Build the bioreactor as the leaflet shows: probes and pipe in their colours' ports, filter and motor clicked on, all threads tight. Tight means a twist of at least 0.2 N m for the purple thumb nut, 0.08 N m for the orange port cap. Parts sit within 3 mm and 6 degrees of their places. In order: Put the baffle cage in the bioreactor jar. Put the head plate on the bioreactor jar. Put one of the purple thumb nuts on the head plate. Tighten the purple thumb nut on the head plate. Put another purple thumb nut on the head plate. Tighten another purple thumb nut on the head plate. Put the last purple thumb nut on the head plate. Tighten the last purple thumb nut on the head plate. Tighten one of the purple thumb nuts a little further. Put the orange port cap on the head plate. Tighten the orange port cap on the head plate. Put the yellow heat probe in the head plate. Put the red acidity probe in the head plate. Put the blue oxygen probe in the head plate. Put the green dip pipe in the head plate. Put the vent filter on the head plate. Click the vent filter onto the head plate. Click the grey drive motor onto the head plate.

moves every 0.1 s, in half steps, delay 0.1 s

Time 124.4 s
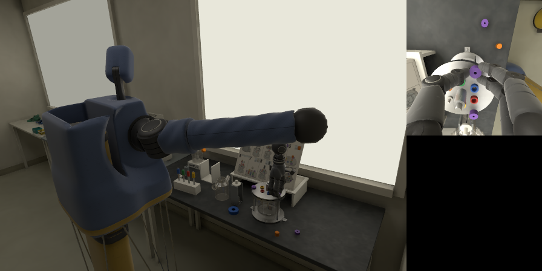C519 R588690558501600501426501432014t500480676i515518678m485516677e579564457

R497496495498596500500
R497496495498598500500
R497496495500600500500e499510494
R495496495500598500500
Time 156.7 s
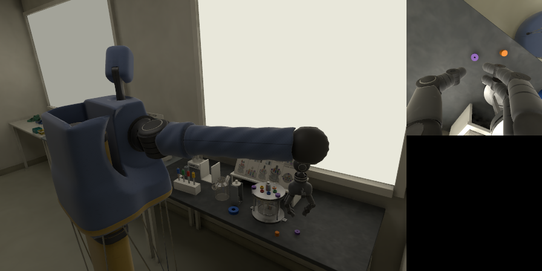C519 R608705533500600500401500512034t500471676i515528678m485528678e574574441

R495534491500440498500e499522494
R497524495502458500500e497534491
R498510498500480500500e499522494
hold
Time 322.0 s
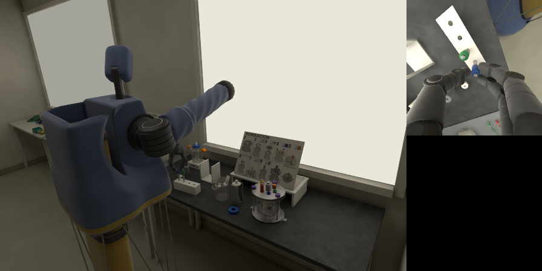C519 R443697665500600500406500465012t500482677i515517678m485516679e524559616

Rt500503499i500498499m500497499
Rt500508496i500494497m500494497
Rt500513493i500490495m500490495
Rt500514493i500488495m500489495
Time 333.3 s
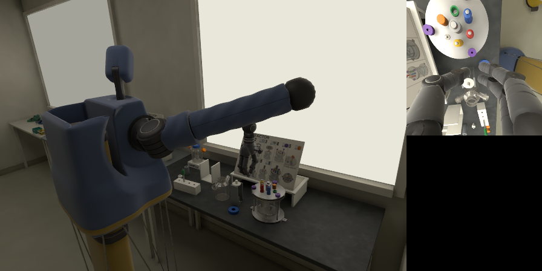C519 R551670587498600498426497433016t500480676i515519678m485519678e582544490

R407496567502490500500e498494595
R409498567502490500500e494494596
R409498567502490500500e491498598
R409500567502488500500e487500601
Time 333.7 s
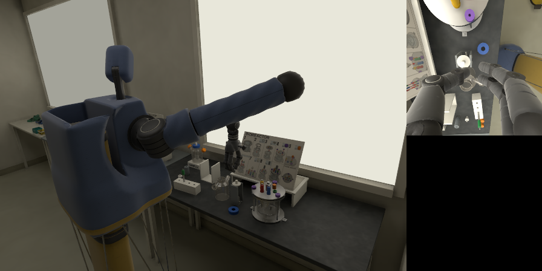C519 R531670601499600499431498428016t500480676i515519678m485519678e580541513

R407500567502488500500e480498604
R407502567500490500500e478502604
R407504567500490500500e472506607
R407504567502490500500e466506604
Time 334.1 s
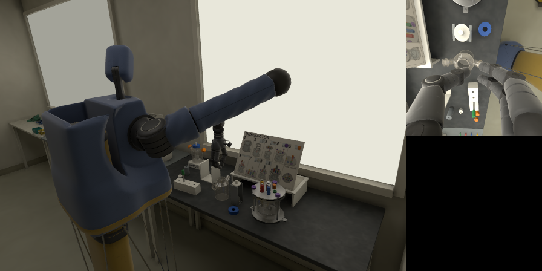C519 R511670616499600499437499422016t500480676i515519678m485519678e575540538

R409504565502490500500e463506598
R407506567502488500500e458512601
R409508567502490500500e455512596
R409508567502490500500e449512595
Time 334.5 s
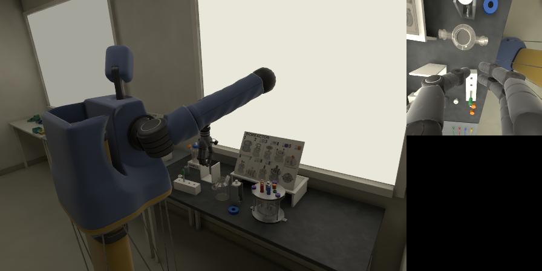C519 R492672630500600499443499418016t500480676i515519678m485519678e566540562

R407510567502490500500e445514595
R407512567502488500500e442518592
R409514565502488500500e440520586
R412518561502490500500e439520580
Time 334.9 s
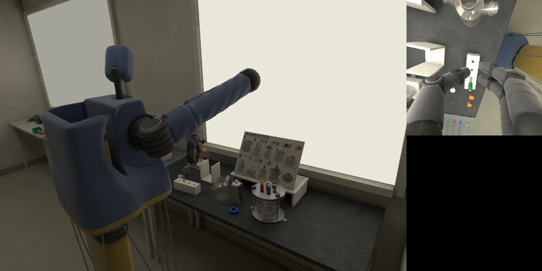C519 R473675644500600499450499413016t500480676i515519678m485519678e553542584

R421518557502492500500
R432520548502492500500
R443520540502492500500
R457522530
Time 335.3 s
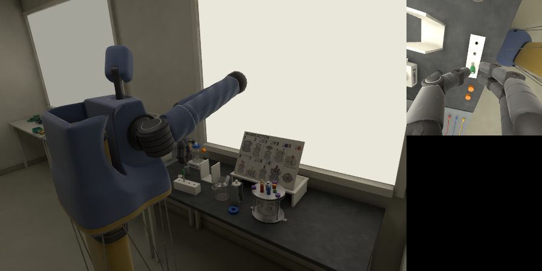C519 R457679656500600500456500410016t500480676i515519678m485519678e539547600

R471522520502496500500
R484516510
hold
R498500500
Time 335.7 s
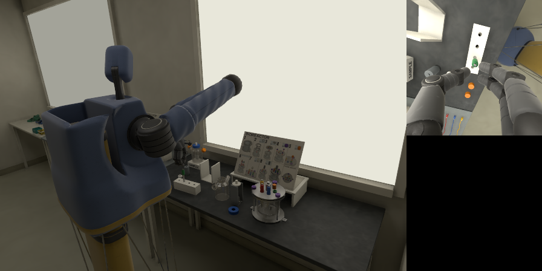C519 R451684660500600500458500409016t500480676i515519678m485519678e533551607

hold
hold
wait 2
R498500500
hold
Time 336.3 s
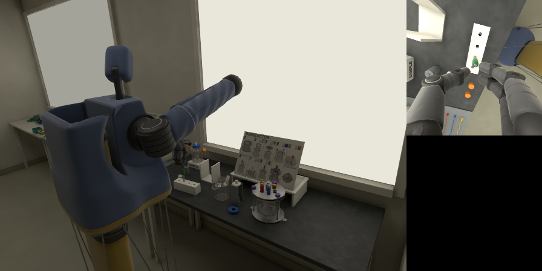C519 R452684660500600501458500409016t500480676i515519678m485519678e534551607

hold
hold
R498518498t500496500i500504500m500503500
R498538498
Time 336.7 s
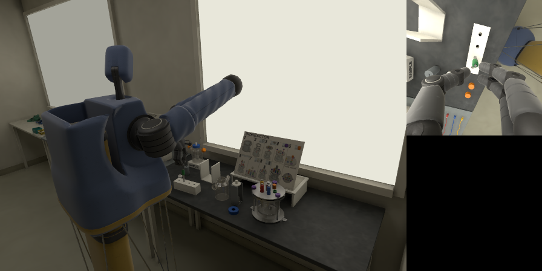C519 R452685660500600501458500409017t500480676i515519678m485519678e534552607

R498550500i500503500m500503500
R498546502e494530511
R498538500e495522509
R496522499e497516506
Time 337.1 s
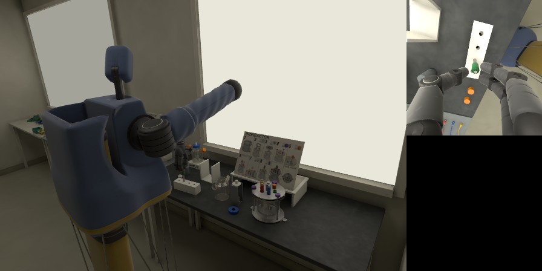C519 R452695660500600500458500409023t500476676i515522678m485522678e533558609

R496510497e497514504
Re500506500
R498498500
hold
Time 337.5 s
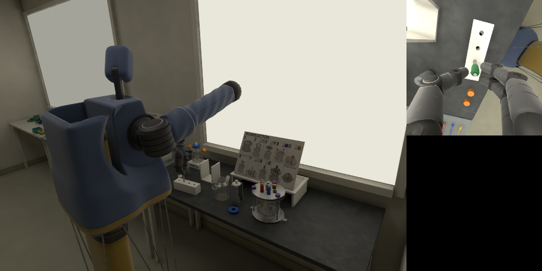C519 R452697659500600501458500409024t500476676i515522678m485522678e533559609

Rt500503500i500496500m500496500
Rt500504500i500495500m500495500
Ri500495500
Rt500504500i500495500m500495500
Rt500504500i500495500m500495500
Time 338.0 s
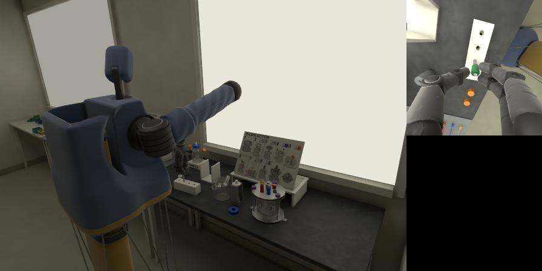C519 R452697660500600501458500409016t500480676i515518678m485518678e533559609

Ri500495500m500495500
Rt500504501i500495500m500495500
Rt500499500i500499500m500498500
Rt500504498i500496498m500497498
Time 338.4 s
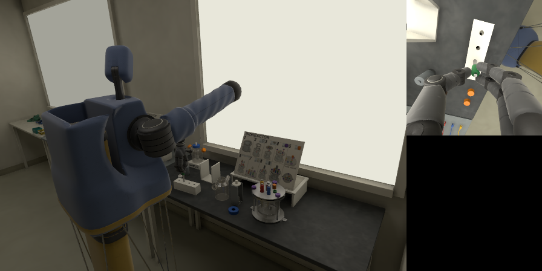C519 R452697660500600501458500409008t500483677i515514679m485513678e533559609

Rt500510495i500492496m500493496
R498496500t500515493i500490495m500490495
R498478500t500514494
R498456500m500492497
R498430500t500512495
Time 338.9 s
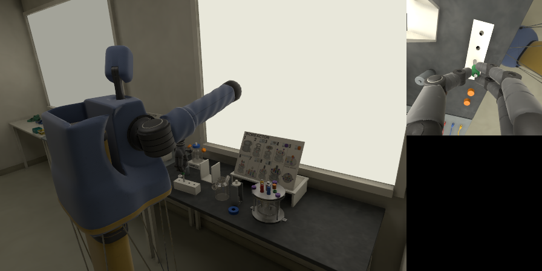C519 R452695660500600501458500409005t500484675i515512677m485512677e533558609

R503412496
R527416480498496500500i500491497
R554426462498492500500
R572440450498490500500
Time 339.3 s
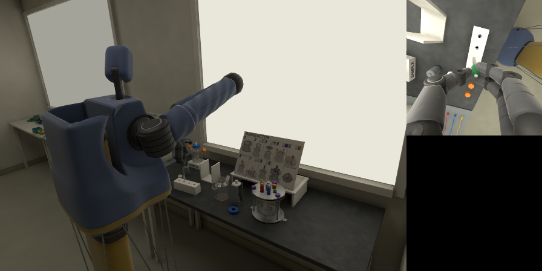C519 R454679658500600501459500409005t500485675i515512677m485512677e536547603

R579450445498490500500e561456418
R582456442498490500500e562460412
R582458442498490500500e560466408
R581460444498490500500e557470405
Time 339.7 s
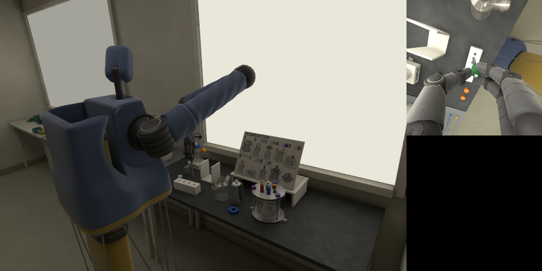C519 R474667645500600500467500406005t500485675i515512678m485512677e552535580

R581462444498490500500e551472403
R581464444498492500500e547476402
R584464442498492500500e546478398
R584464442498490500500e542482397
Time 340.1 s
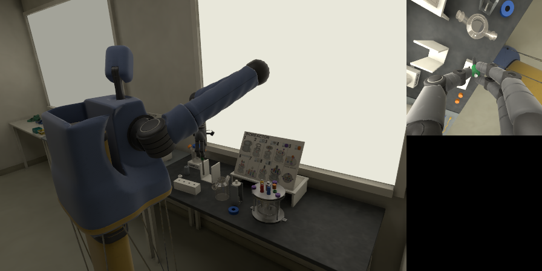C519 R490660634499600500473500404005t500485675i515512678m485512677e561531564

R582466442498490500500e536484394
R584468442498490500500e532486394
R586470440498490500500e528488393
R582470442498492500500e524492396
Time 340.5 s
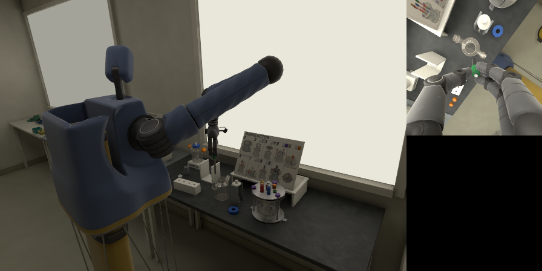C519 R509653621499600500480499402005t500485675i515512678m485512677e569526541

R582472442498492498500e520496398
R586472440498490498500e516498397
R586474440498490500500e513500399
R586476440498490500500e509502402
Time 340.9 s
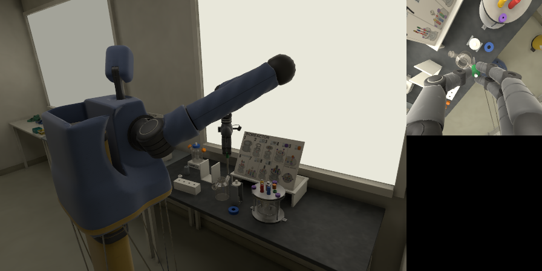C519 R531647607499600499488499401005t500485675i515512678m485512677e574525512

R584476442498490498500e506506406
R584478440498492498500e504510410
R586480440498492500500e501510413
R586484440498490500500e500512419
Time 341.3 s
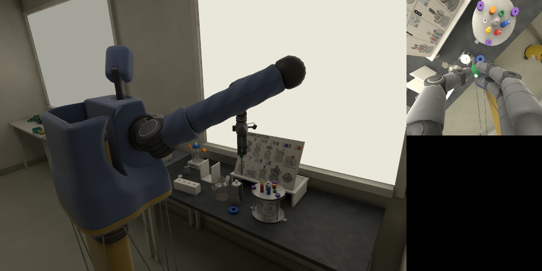C519 R550643594499600499495499400005t500485675i515512678m485512677e575526492

R586486440498490498500e499518425
R586490440498490498500e499520429
R586496440498492498500e496518435
R579502445498492498500e496518445
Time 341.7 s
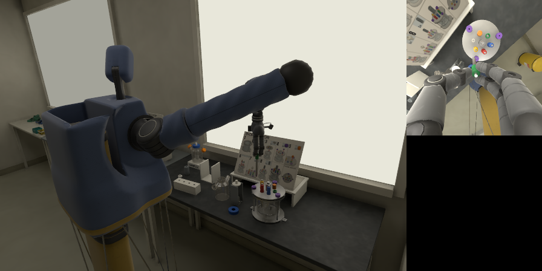C519 R570641581498600498503498400005t500485675i515512678m485512677e575529476

R566510453498492498500e500522458
R552518465498494498500e502522472
R538526473498496498500
R520528485498496498500
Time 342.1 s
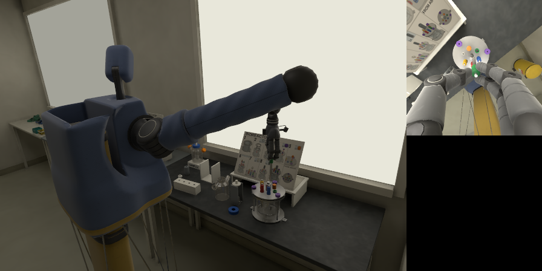C519 R583643572499600498507498400005t500485675i515512678m485512677e574532469

R509524493
R500512498500498498500
hold
R496496499
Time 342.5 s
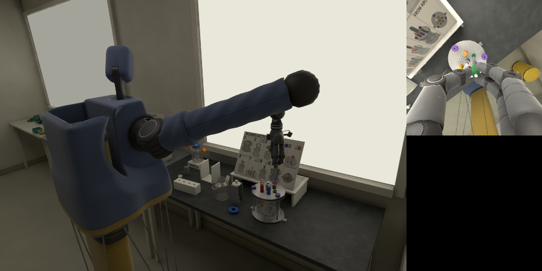C519 R587649570499600497509497400005t500485675i515512678m485512677e575536468

hold
hold
hold
R496496501
R495494503
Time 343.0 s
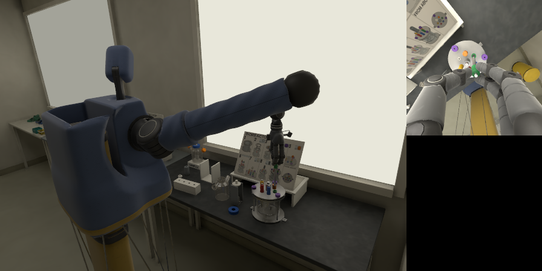C519 R587649570500600497510497400005t500485675i515512678m485512677e575536468

hold
hold
hold
R496504497498500498500
R496512497
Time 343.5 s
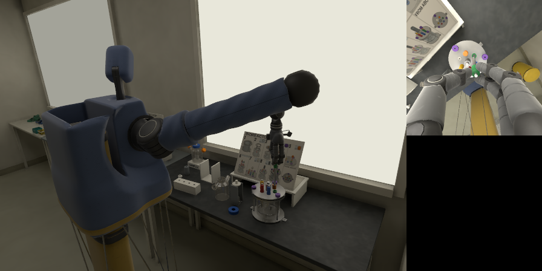C519 R587649570500600497510497400005t500485675i515512678m485512677e575535468

R496518499498500498500
R496520499
R496518499i500490496
R496516499
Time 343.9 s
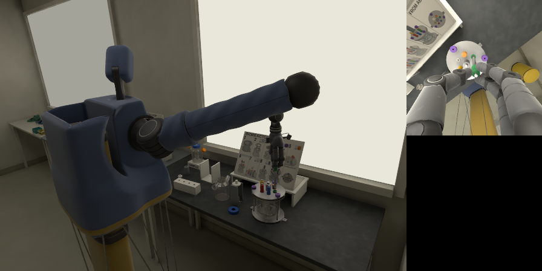C519 R587653570501600496509496401005t500485675i515512678m485512677e576537470

R498514500
R498516502e503506505
R496518501
R496520501
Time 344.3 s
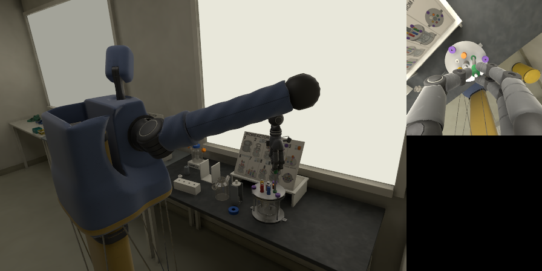C519 R587657570501600496509496401005t500485675i515512677m485512677e577538471

R496530499
R496538499
R498548500
R498554500
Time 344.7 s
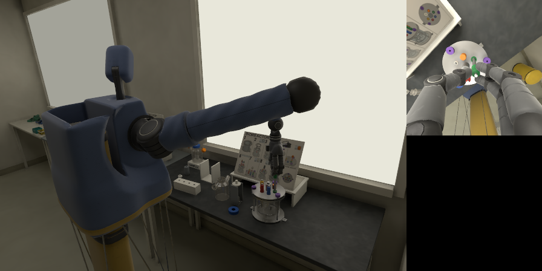C519 R587665570501600496509496401005t500485675i515512677m485512677e578541472

R496554499e510528514
R496554499e508522513
R496548499e509528509
R496540499e510542501
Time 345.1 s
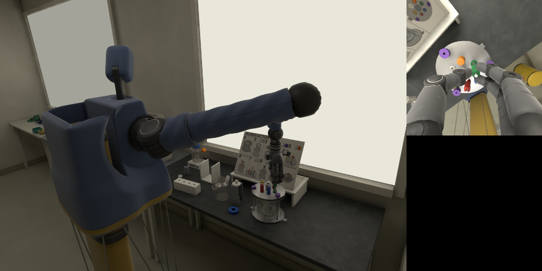C519 R587678570501600496509496401005t500485675i515512677m485512677e580546475

R496530499e509544493
R496520499e507536495
R496510499e504522499
R496504499
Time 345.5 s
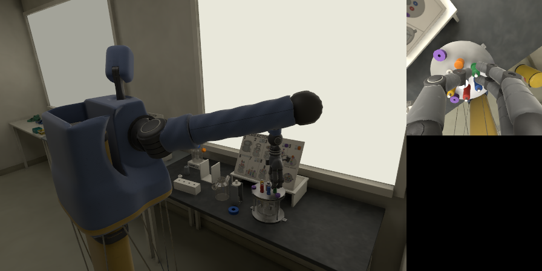C519 R587684570501600496509496401005t500485675i515512677m485512677e582554475

hold
R498504500
hold
hold
R498498500
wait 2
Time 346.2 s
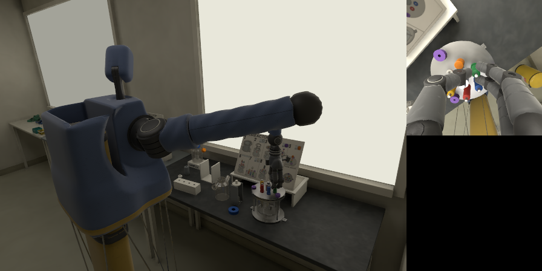C519 R587684570501600496510496401004t500485675i515512677m485512677e582554475

hold
R496496499
hold
hold
hold
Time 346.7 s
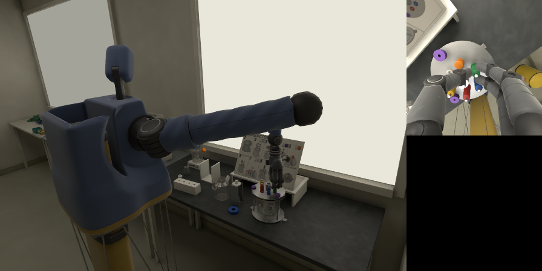C519 R587684570501600496509496401004t500485675i515512677m485512677e582554474

hold
Rt500506498i500495498m500496499
Rt500501500i500499500m500499500
Rt500498500i500502500m500501500
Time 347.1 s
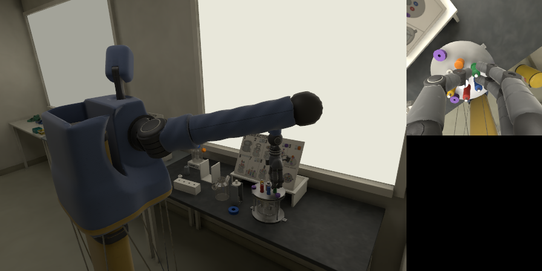C519 R587684570501600496509496401005t500485675i515512678m485512677e582554474

Rt500497500i500503500m500503500
hold
hold
hold
Rt500501500
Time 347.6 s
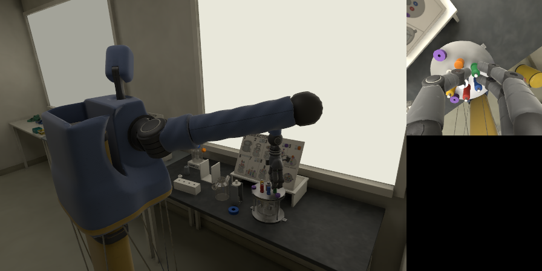C519 R587684570501600496509496401011t500482675i515516678m485515677e582554474

R498488502
R496474499
R489456506500504500500
R475440518500510500500i500502500m500502500
R454442538500516500500t500499500i500503500
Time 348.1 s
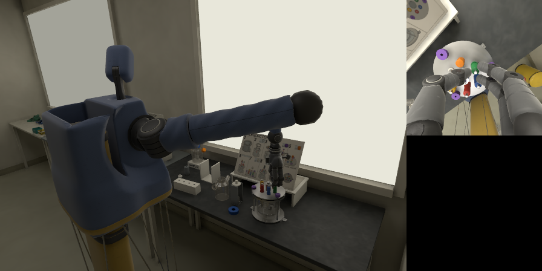C519 R586679570501600497508497400010t500483675i515516678m485515677e581552473

R434462559500522500500t500498501m500503500e503476557
R420486571498526502500t500497501
R416496576500528500500
R418502575500528500500
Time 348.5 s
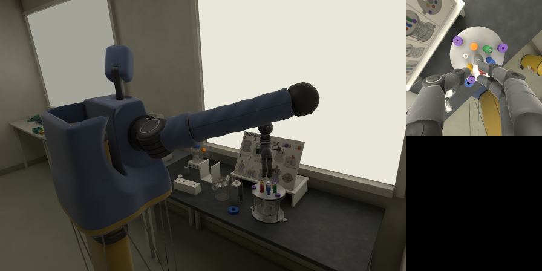C519 R573671582500600496493496400015t500481676i515518678m485518677e582547485

R418502573502526500500e504500581
R416506572502526500500e501500587
R416508572502528500500e501508587
R416510572502528500500e499514587
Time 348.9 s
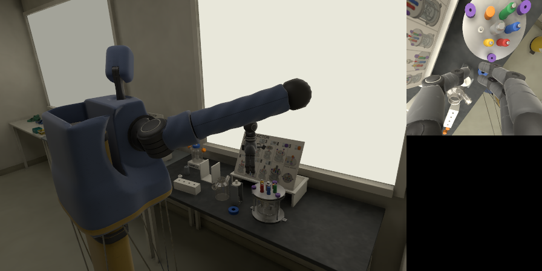C519 R556673597500600497473497404016t500480676i515519678m485518677e583546504

R416510574502526500500e494514592
R418512573502526502500e493520588
R416512572502528500500e488520593
R418514571502528500500e484520593
